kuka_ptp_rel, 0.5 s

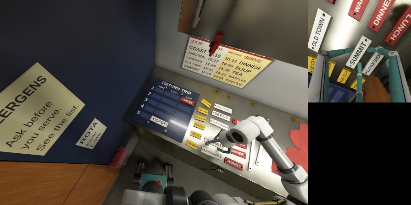R joints 113 88 -85 125 -80 104 58, 371 -351 13, 0 0 -100, -94 34 0, 57, tips 0 -35 199, 30 17 199, -30 17 200. Torso joints 202. Base. Camera 211 -3 821, 45 5 -89, 10 -99 -1

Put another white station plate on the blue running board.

GRIP(45.0)
SET_thumb({thumb_x 0.0, thumb_y 7.0, thumb_z 0.0})
SET_index({index_x -3.4, index_y -1.7, index_z 0.0})
SET_middle({middle_x 6.2, middle_y -3.6, middle_z -0.1})
